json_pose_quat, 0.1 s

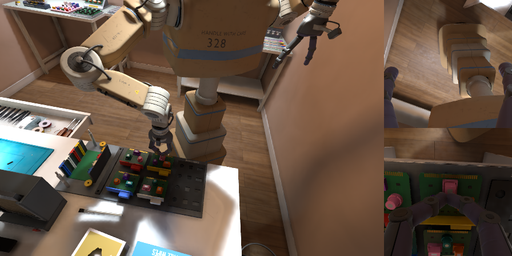R 257 -324 63, 0 1 -100, 50 87 1, 0, tips 0 -8 145, 0 4 145. L 282 143 438, 0 0 -100, 0 -100 0, 126, tips 0 75 146, 0 -74 147. Base. Camera 682 -431 689, -61 33 -72, 38 92 11
{"right": {"position": [0.257, -0.324, 0.063], "rotation": [0.000, -0.257, -0.966, -0.003], "gripper": 0.000, "thumb": [0.000, -0.008, 0.145], "index": [0.000, 0.004, 0.145]}, "left": {"position": [0.282, 0.143, 0.438], "rotation": [0.002, -1.000, 0.000, 0.002], "gripper": 0.126, "thumb": [0.000, 0.075, 0.146], "index": [0.000, -0.074, 0.147]}, "base": [0.000, 0.000, 0.000]}

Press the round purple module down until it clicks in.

{"right": {"position": [0.263, -0.345, 0.067], "thumb": [0.000, 0.005, 0.140], "index": [0.000, -0.014, 0.137]}, "left": {"position": [0.281, 0.144, 0.438], "rotation": [0.001, -1.000, 0.000, 0.001]}}
